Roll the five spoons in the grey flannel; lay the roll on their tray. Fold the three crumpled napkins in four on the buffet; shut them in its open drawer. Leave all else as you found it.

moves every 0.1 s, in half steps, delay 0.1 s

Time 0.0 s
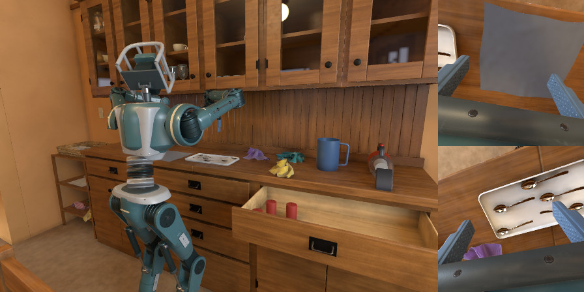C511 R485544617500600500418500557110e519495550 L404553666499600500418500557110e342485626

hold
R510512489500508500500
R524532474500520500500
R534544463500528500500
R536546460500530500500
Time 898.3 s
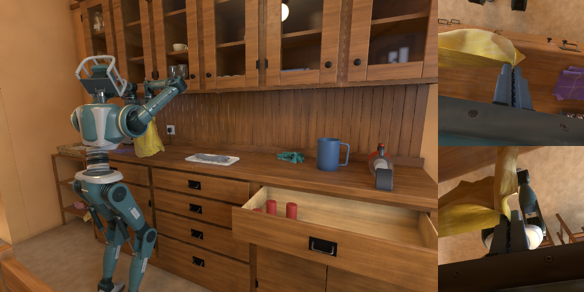C511 R383526643494599491583500444002e441474596 L346526668494599492418500557002e280487698

R491526487496498504500 L491524487e495504502
R494518490 L493518492497500501500
R496510494497500501500 L496510496497500501500
hold
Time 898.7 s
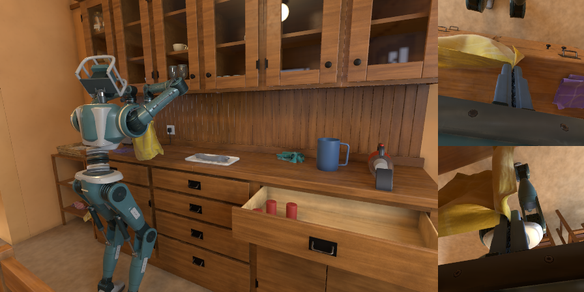C511 R381531640492599489583501444002e443476597 L344531666492599488418500557002e279488699

hold
hold
hold
hold
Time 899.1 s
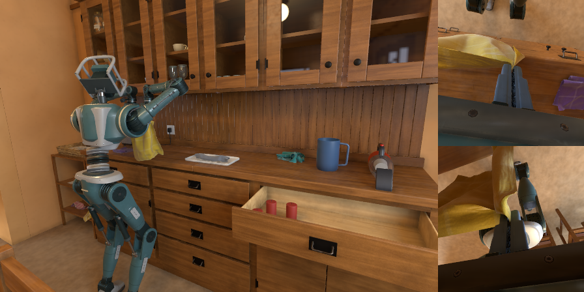C511 R381531640491599488583500444002e443476597 L344531666492599488418500557002e279489699

hold
hold
hold
hold
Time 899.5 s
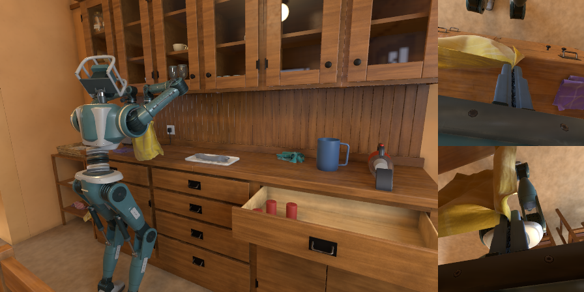C511 R381531640491599488583500444002e443476597 L344531666492599488418500557002e279489699

hold
hold
hold
hold
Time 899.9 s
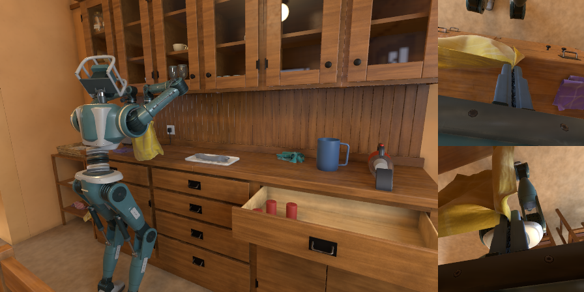C511 R381531640491599488583500444002e443476597 L344531666492599488418500557002e279489699

hold
hold
hold
hold
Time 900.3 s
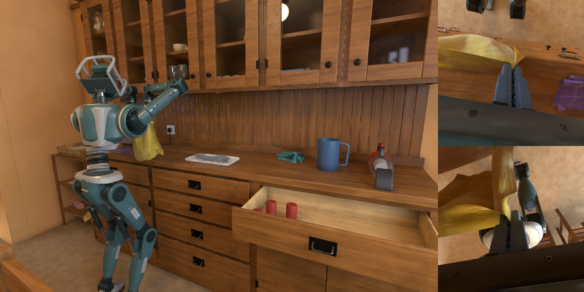C511 R381531640491599488583500444002e443476597 L344531666492599488418500557002e279489699

hold
hold
hold
hold
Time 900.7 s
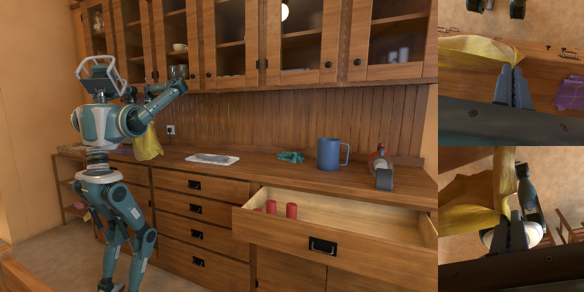C511 R381531640491599488583500444002e443476597 L344531666492599488418500557002e279489699

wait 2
R500506500501500498500 L499506502
R501514503504500497500 L499514502503500499500
R501524503504500497500 L499526502505500498500
R501534503504500497500 L501534503506500496500
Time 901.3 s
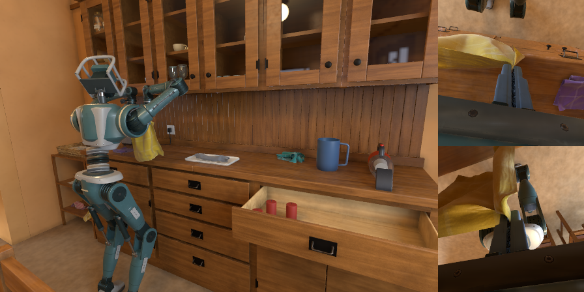C511 R381533640493599490583500444002e443476597 L344533666493599489418500557002e279489699

R501540503506500496500 L500540504506498496500
R500540504507500495500 L500542504506498496500
R504530509507500495500 L504532509506500496500
R511520514504500496500 L510520516506500496500
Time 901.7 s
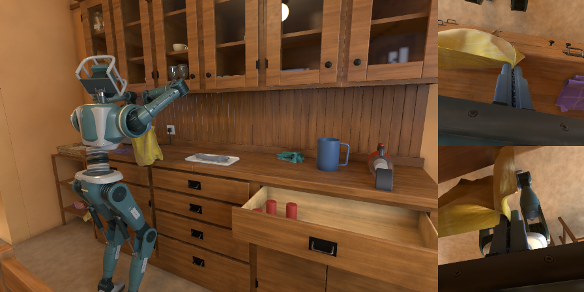C511 R381542641496600494583500444002e443478599 L344542667495600494417500556002e278492701

R517512524506500496500 L517512524506500496500
R523506534507500495500e497498501 L523506534507500495500
R527504540510500494500 L527502540510500494500
R527502540510500494500 L527502540510500494500
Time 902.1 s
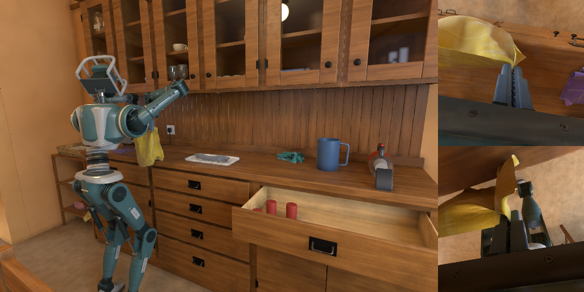C511 R386544647499600499582500443002e443479600 L348544673499600499417500556002e279494701

R528502539510500494500 L527504540510500494500e507496499
R527504540510500494500 L527504540510500494500
R528502543511500492500 L528502543513500491500
R529500544514498489500 L529500544514500489500
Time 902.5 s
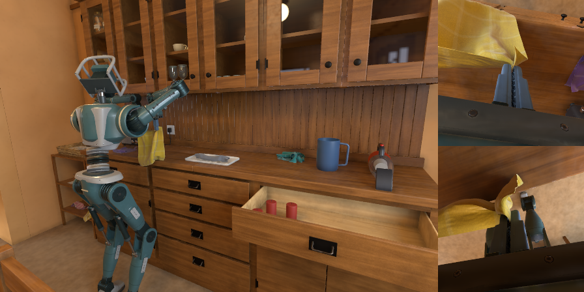C511 R391545656504600506582500443002e443479601 L354545682504600506417499556002e281494701

R531500545518500487500 L531500545517500488500
R531500545520500488500 L531500545520500488500
R530498547520500488500 L530500547520500488500
R532498547520500488500 L530500547518500487500
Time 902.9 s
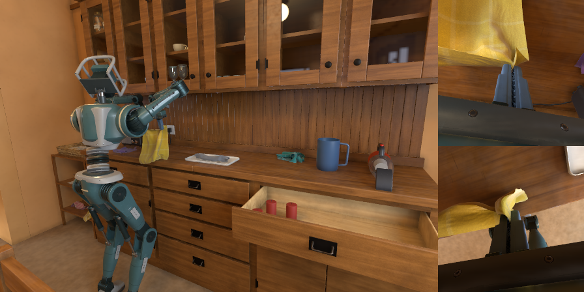C511 R398545666513597519583500444002e443479602 L361545692512597519418499557002e282495702

R532504547518500487500e496496504 L530504547518500487500
R532510547518500487500e495498506 L532510547520500488500
R532512547517500488500e497504510 L532512547519500489500e508504502
R530514547517500488500e499508511 L532512547517500488500e508504502
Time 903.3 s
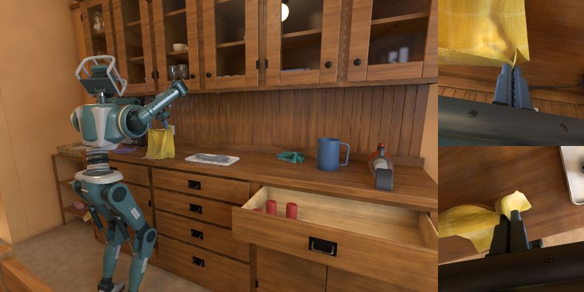C511 R405546676522592532582500443002e442479603 L368547702521592532418499557002e283496702

R529516544516500490500e500510513 L531516545514500489500
R529522541510500494500e502514514 L529522541511498492500
R527526540505498498500 L525526539
R526530538 L525530539
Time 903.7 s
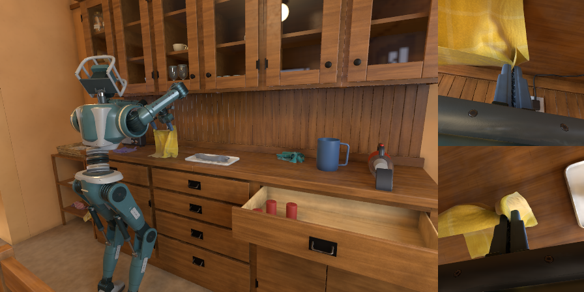C511 R412550686527588540582500443002e442481606 L374550711527587541417499556002e285498703

R526532538 L526534538
R524532537 L525534535
R521534533495500502500 L521532533494500504500
R520532530490500506500 L519532530487500507500
